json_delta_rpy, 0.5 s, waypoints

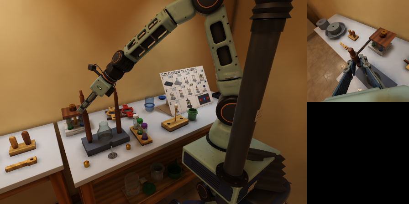R 468 419 959, 42 56 -72, 80 -60 0, 16. Base. Camera -260 537 1278, 76 -51 -40, -56 -83 -1

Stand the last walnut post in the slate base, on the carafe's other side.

{"arm": {"position": {"x": -0.6, "y": -0.8, "z": -11.8}, "rotation": {"roll": -0.2, "pitch": 0.1, "yaw": 0.2}, "grip": 0.00}, "base": {"forward": 0.0, "left": 0.1, "turn_left": 0.0}}
